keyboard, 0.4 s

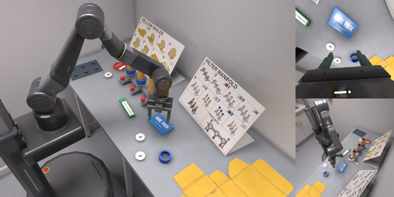R 55 945 799, -3 99 -11, 98 0 -21, 76. Base. Camera 1087, 0 71 70, 100 0 0

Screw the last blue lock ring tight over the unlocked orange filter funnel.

> d19 f46 s80 i4 q12
